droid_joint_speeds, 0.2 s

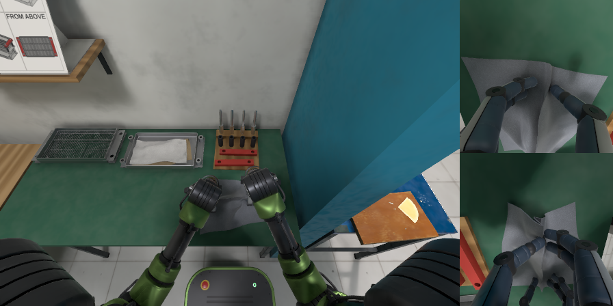R joints -28 -8 128 -18 -84 -155, 413 -82 857, -1 0 -100, -100 2 1, 0, tips 0 5 142, 12 20 146, -12 22 146. L joints -31 -11 124 -19 -78 -152, 401 70 817, -1 1 -100, 100 -1 -1, 29, tips 0 31 145, 12 -7 145, -12 -22 146. Torso joints 578. Base. Head 0 55. Camera 104 0 1573, 57 0 -82, 0 -100 0

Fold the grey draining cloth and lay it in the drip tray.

[0.00, 0.00, 0.00, 0.00, 0.00, 0.00, 1.00, 0.000, 0.000, 0.000, 0.000, 0.000, 0.000, 0.000, 0.000, 0.000, 0.00, 0.00, 0.00, 0.00, 0.00, 0.00, 1.00, 0.000, -0.048, -0.019, 0.000, 0.039, -0.013, 0.000, 0.036, -0.014, 0.000, 0.000, 0.000, 0.00, 0.00, 0.00]
